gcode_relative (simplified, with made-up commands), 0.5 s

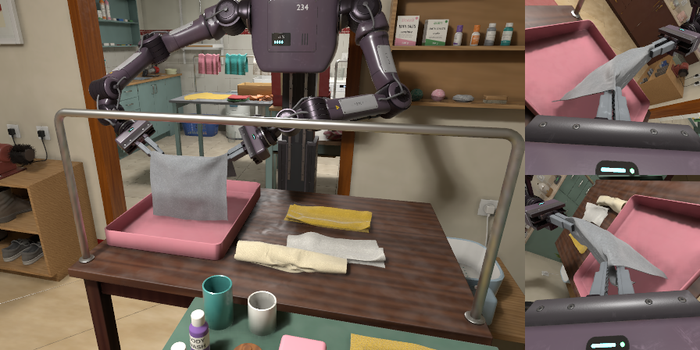R 452 -351 191, 21 83 -51, 67 -50 -54, 12. L 451 -135 193, 20 -84 -51, -67 -50 55, 2. Base. Camera 1380 201 510, -91 -22 -35, -24 97 0

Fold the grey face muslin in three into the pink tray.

T1 G91 G1 X-93.9 Y0.7 Z-98.9 A-4.8 B6.5 C-4.6 S6.0
T2 G91 G1 X-93.9 Y-2.3 Z-99.6 A5.1 B6.5 C4.7 S1.7
M100 (base) -0.4 0.0 0.0
